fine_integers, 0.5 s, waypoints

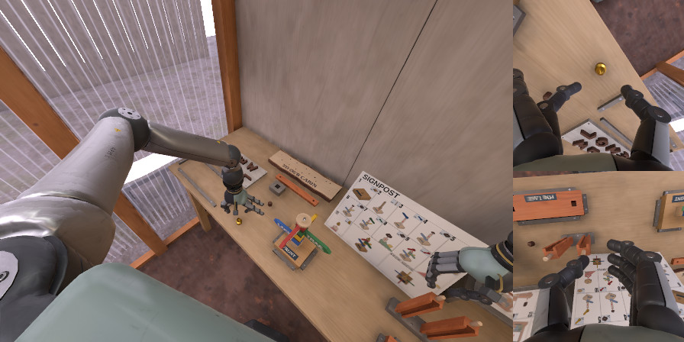R 423 -357 290, -12 16 -98, 41 91 9, 27, tips 0 -23 145, 23 21 147, 0 22 147, -23 22 147. L 522 274 107, 0 -2 -100, -37 93 -2, 60, tips 0 44 145, 23 -102 129, 0 -34 146, -23 -103 129. Base. Camera 130 30 835, 64 26 -73, 37 -93 0
42292,-35718,29012,-6180,-29187,-1935,2705,0,-2325,14490,2303,2127,14664,0,2150,14679,-2303,2168,14682,52170,27355,10707,5964,-30805,331,6033,0,4414,14511,2303,-10224,12922,0,-3389,14635,-2303,-10287,12898,0,0,0

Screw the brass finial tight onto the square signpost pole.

42309,-35812,29001,-6177,-29332,-1856,2750,0,-2357,14503,2303,2136,14659,0,2159,14673,-2303,2177,14677,52232,27661,8799,5973,-30777,397,4400,0,3687,14516,2303,-10307,12953,0,-3144,14634,-2303,-10187,12898,34,44,6
